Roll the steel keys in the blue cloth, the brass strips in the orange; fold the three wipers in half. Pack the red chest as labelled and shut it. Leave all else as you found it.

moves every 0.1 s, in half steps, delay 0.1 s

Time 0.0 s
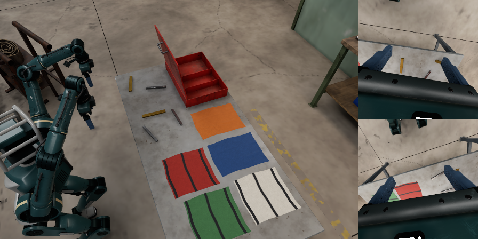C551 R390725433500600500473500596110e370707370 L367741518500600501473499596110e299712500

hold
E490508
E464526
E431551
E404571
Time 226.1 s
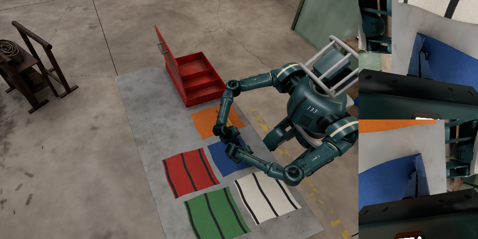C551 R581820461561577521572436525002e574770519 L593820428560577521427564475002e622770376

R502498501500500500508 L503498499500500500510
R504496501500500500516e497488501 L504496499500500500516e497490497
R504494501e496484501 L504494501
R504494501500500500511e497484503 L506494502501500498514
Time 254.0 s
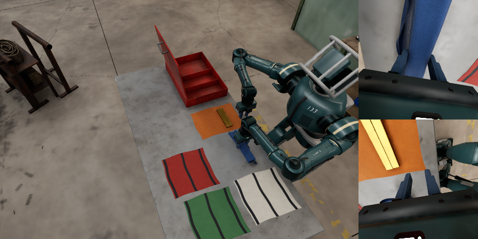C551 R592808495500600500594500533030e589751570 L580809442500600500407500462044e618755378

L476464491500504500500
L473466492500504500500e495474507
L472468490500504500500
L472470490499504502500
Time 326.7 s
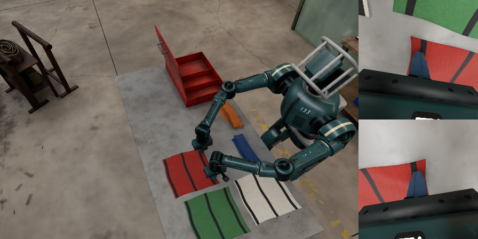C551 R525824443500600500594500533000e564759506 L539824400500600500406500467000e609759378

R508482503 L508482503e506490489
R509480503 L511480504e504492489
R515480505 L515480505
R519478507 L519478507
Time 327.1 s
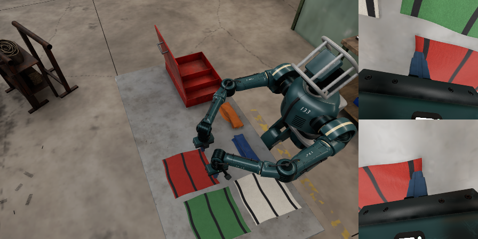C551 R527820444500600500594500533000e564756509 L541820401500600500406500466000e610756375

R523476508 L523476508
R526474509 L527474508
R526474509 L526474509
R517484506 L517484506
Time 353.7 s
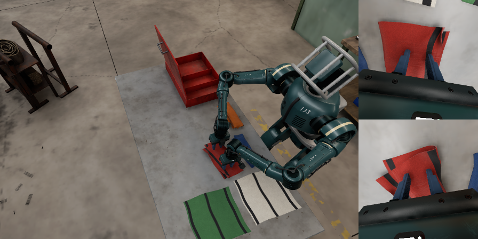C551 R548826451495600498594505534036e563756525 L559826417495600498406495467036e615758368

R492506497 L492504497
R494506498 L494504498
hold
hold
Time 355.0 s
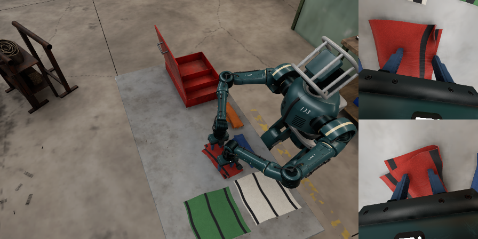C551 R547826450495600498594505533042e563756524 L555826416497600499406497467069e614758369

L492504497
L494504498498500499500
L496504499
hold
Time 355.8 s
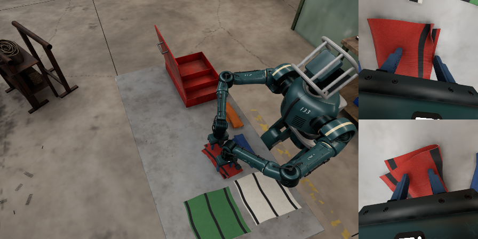C551 R546825450498600499594503533042e563756524 L554825416498600499406498467070e613757370

R502474501502500494497 L503476499501500496492
R500474500 L505476498
R502476501501500498495 L508476496501500498492
R504478501 L513476492500500500492
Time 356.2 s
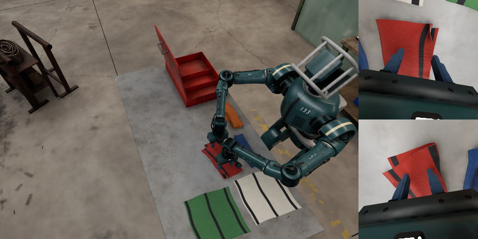C551 R547819451500600500594500534035e563754524 L556819415500600500406500467054e614755369

R506476502500500500497 L519476490500500500492
R508476503 L522476485500500500492
R508476503 L528476482500500500492e521482471
R509476503 L532476482500500500492e524478468
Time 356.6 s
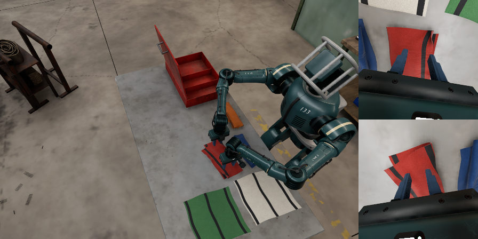C551 R548814451500600500594500534032e563751525 L561814412500600500406499467042e617752364

R511478506 L530478481501500498492
R507486505 L519486488501500498492
R502496501500502500497e500490500 L508496496
hold
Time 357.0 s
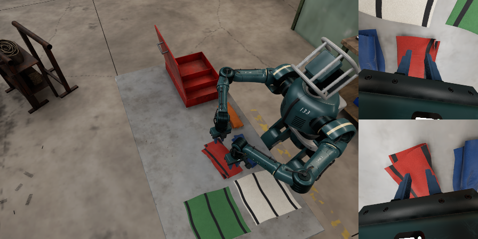C551 R550811452500600500594500533029e563750526 L565811409500600500406500467030e620749360

hold
hold
hold
B500501500
B500504500
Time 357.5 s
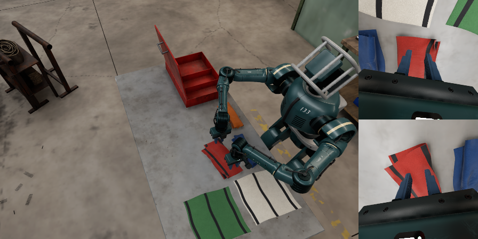C551 R550811452500600500594500533029e563749526 L565811409500600500406500467030e620749360

B500509500
B500516500
B500522500
B500526500
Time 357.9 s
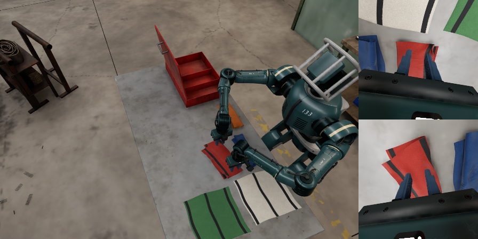C551 R552811444500600500594500533029e565749520 L568811402500600500406500467030e623749354

B500530500
B499533500
B499534500
B500533500
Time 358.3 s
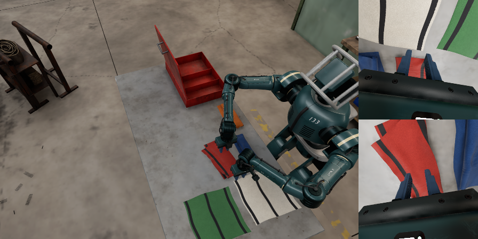C551 R557811432500600500594500533029e570749507 L572811390500600500406500467030e627749341

B500532500
B500529500
B500525500
B500521500
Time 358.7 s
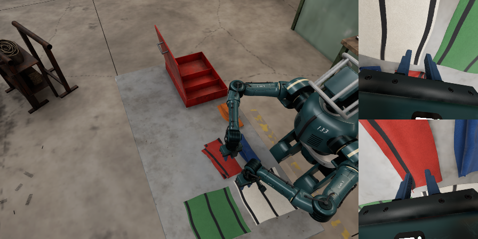C551 R562811419500600500594500533029e574749494 L577811377500600500406500467030e632749328

B500515500
B500508500
hold
B500500500
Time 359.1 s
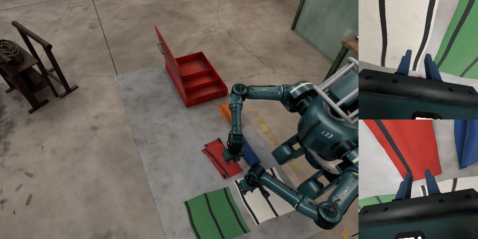C551 R563811416500600500594500533029e576749490 L578811374500600500406500467030e633749324

B500501500
B500503500
B500504500
B500505500
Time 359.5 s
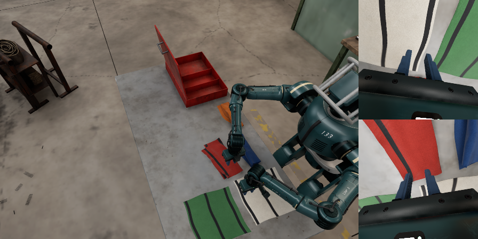C551 R563811415500600500594500533029e576749489 L578811373500600500406500467030e634749323

B500505500
B499506500
B499507500
B500508500
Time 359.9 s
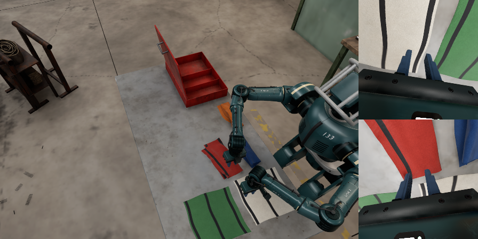C551 R564811413500600500594500533029e577749487 L579811370500600500406500467030e635749321

B500508500
R500500500 B500508500
B500509500
B500510500
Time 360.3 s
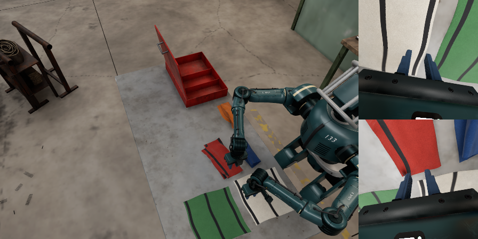C551 R565811409500600500594500533029e578749483 L580811367500600500406500467030e636749317

B500510500
B500510500
B500510500
B500511500
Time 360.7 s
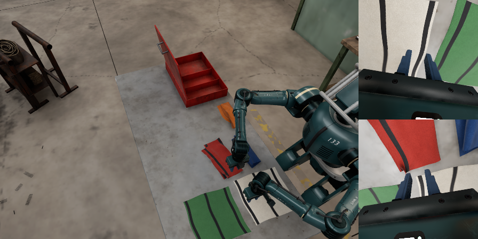C551 R567811405500600500594500533029e580749479 L582811363500600500406500467030e637749313

B500511500
B500510500
B500510500
B500510500
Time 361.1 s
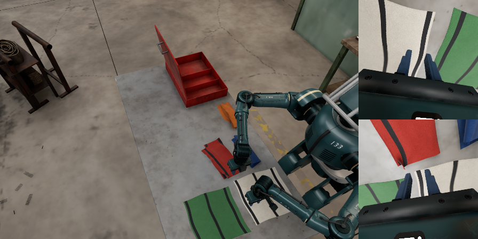C551 R568811401500600500594500533029e581749475 L583811358500600500406500467030e639749309

B500510500
B500510500
B500509499
B500509499
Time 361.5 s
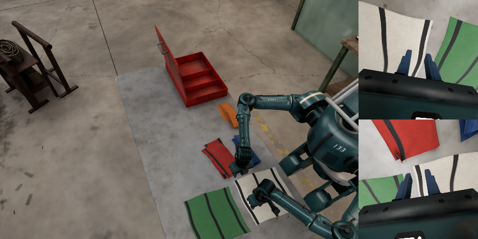C551 R570811396500600500594500533029e583749471 L585811354500600500406500467030e640749305

B500508500
B500508501
B500507500
B500506500
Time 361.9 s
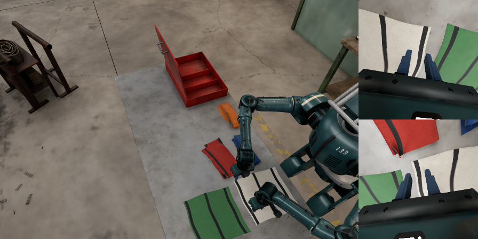C551 R571811393500600500594500533029e584749468 L586811351500600500406500467030e641749301

B500505500
B500504500
B500503500
B500503500
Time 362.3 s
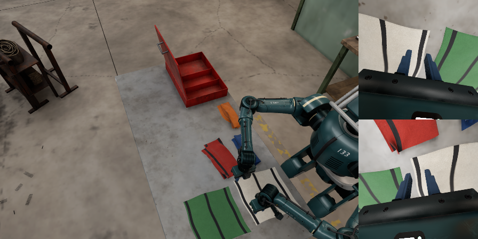C551 R572811392500600500594500533029e584749466 L587811349500600500406500467030e642749300

hold
hold
hold
hold
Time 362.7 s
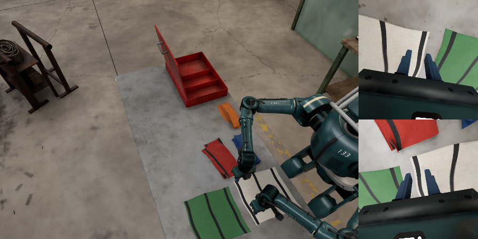C551 R572811391500600500594500533029e585749465 L587811349500600500406500467030e642749299

hold
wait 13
R535504508500500500503 L535504508
R571508515 L570508519500500500503
R581510518 L580510520
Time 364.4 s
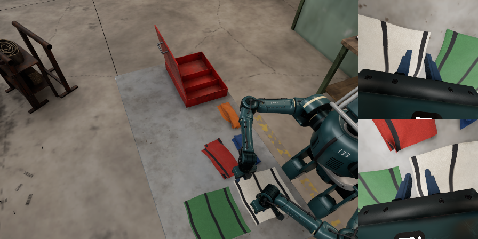C551 R579812393500600500594500533032e585750468 L594812351500600500406500467033e645750296

R571512517 L571512517
R560512515 L559512515
R551512512500500500503e502500507 L550512514501500498503e510500491
R539512510 L538514512
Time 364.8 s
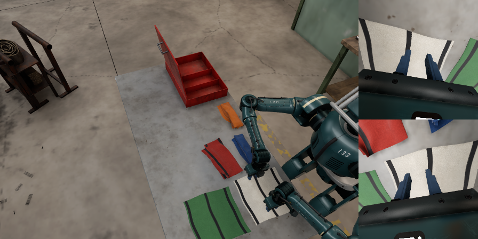C551 R593815396500600500594500533035e585751471 L608815354500600500406500467036e649751292

R528512506 L527514508
R520516505 L520514505
R514516503 L514514503
R509516503 L509516503
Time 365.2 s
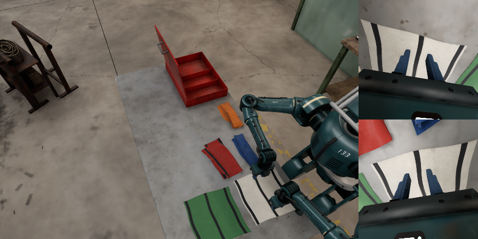C551 R598818397500600500595500533035e585752471 L613818355500600500406500467036e650752292

R506514502 L506516502
R502508501
R500504500
hold
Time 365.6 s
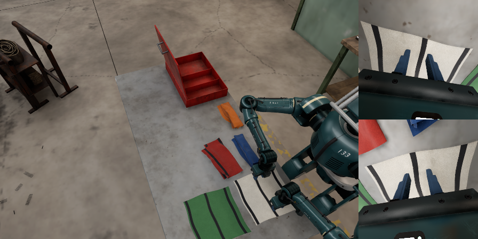C551 R599820398500600500595500533035e585754471 L613820356500600500406500467036e650753292

hold
R500512500 L498514499
R502526501 L496526499
R502528501 L498528499
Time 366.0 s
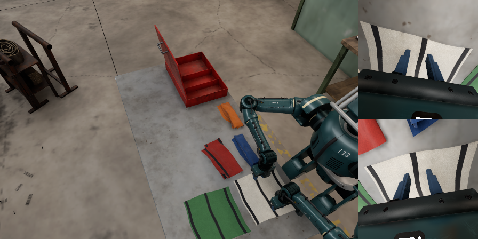C551 R599822398500600500595500533035e585755471 L613822356500600500406500467036e650755292

R500522500 L498522499
R500514500 L500516500
R500510500 L500512500
R500508500 L500508500
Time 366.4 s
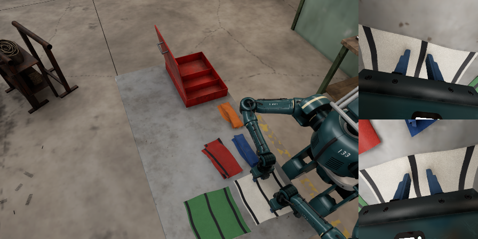C551 R599826398500600500595500533035e586757471 L613826355500600500406500467036e650757292

R500508500 L500506500
L500506500
R500506500
L500506500
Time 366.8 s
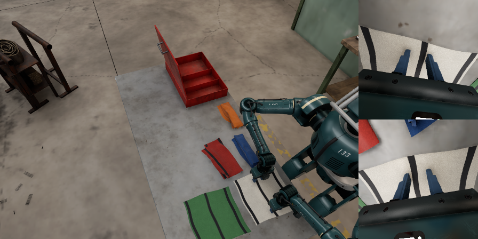C551 R599827398500600500595500533035e586757471 L613827355500600500406500467036e650757292

hold
hold
R500506500500498500496 L500506500500500500496
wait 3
R499506502501500498497 L500506500501500498497
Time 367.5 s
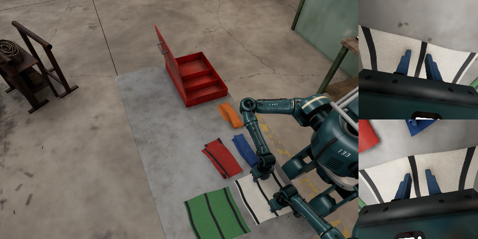C551 R599827398500600500594500534032e586757471 L613827356500600500406499467032e650757292

hold
hold
hold
R499506502500502500496 L500506500500500500496
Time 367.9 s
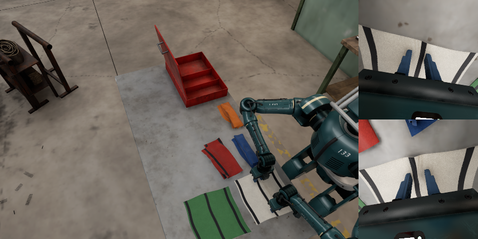C551 R599827397500600500594500534029e586758471 L613827356500600500406500467029e649757293

hold
hold
hold
R499506502502500501497 L501506498503500499497
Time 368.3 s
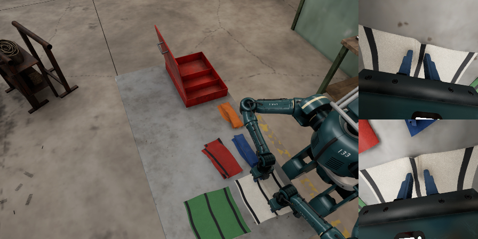C551 R599827398500600499594500533022e586758471 L613827356500600500406499467023e649757293

hold
hold
hold
R499506502501500498497 L503506499498500499497
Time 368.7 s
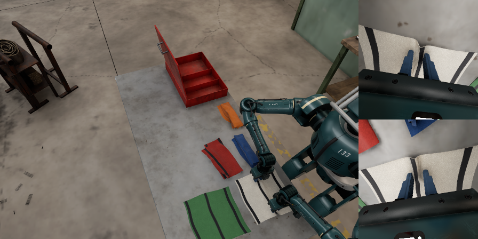C551 R599827398500600500594500533019e586758471 L613827356499600500406500467020e650757292

hold
hold
L501506498501498498500
hold
hold
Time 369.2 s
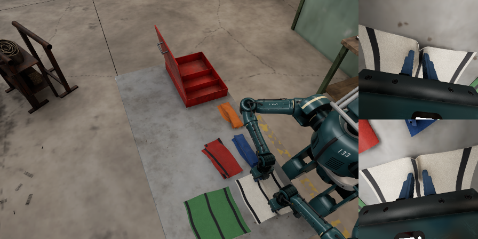C551 R599827398500600500594500533019e586758471 L613827356500600500406500467020e650757292

R499506502500500500495 L501506498500500500495
hold
L503506499501500498500
hold
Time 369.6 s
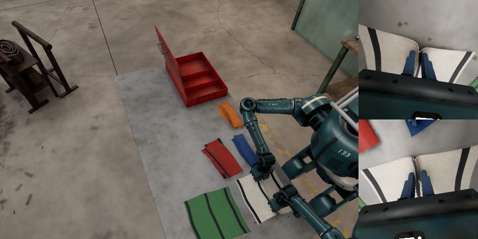C551 R599827397500600499594500533014e586758471 L613827356500600500406500467015e650757292

R499506502
R499506502502500501496 L501506498500500500496
hold
hold
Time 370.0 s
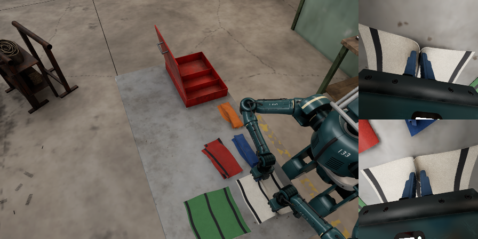C551 R599827397500600499594501533011e586758471 L613827356499600500406499467011e650757292

R499506502501500498497 L501506498499500497497
hold
R499504502502500501503
L503506499500500500503
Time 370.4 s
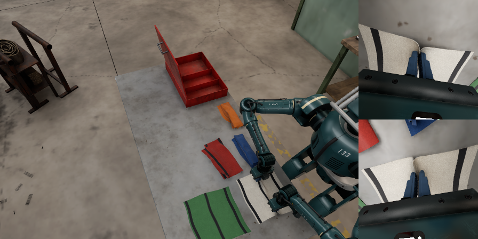C551 R599827397500600500594500533008e586758470 L613827356500600500406500467006e649757293

hold
hold
R499506502500500500497 L501506498501498498497
hold
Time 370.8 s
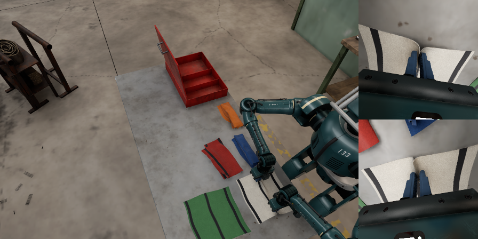C551 R599827397500600499594501533003e586758470 L613827356500600500406500467003e650757292

hold
R499504504501500498504 L501504498500500500504
R499504504501500498495 L501504498500500500497
L501504498500500500497
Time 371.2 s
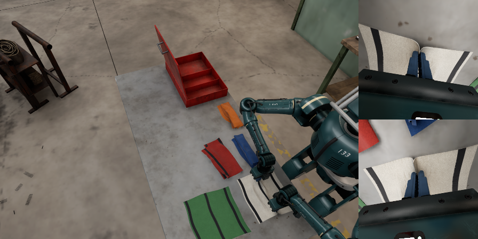C551 R599827397500600499594500534002e586758471 L613827356499600500406500467002e650757292

R499504502
L501504496499500497500
hold
hold
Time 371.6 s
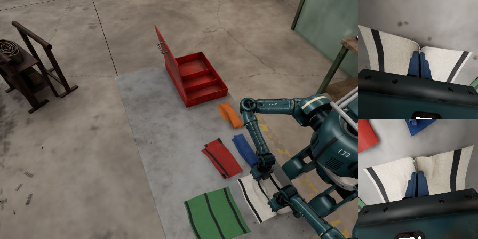C551 R599827397500600499594500534002e586758471 L613827356500600500406500467002e650757292

R499494502 L503494499
R499484502 L503484499
R499474502 L503474499
R501470503 L504470499
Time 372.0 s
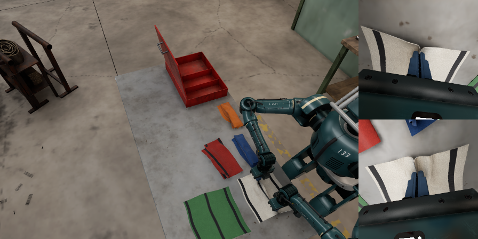C551 R599823397500600499594500533002e586756471 L613823356500600500406500467002e650756292

R505468504502500501500e498474499 L508466501
R509464505e497474501 L512464502e503474497
R514458507 L518460504
R518456509 L521454506
